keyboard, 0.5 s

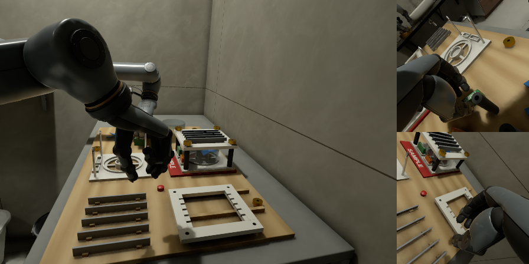R -87 202 375, 0 100 0, 76 0 65, 21, tips 17 28 123, 25 66 125, 6 66 124, -13 40 67. L -199 294 834, 0 100 -5, 1 5 100, 19, tips 17 -29 124, 25 -65 124, 6 -64 124, -13 -40 67. Base. Camera 1171, 2 31 95, 100 -7 0

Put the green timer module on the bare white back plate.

R> x1 L> a1 f13 s1 x19 thumb 0 -10 1 index 0 8 0 middle 0 9 0
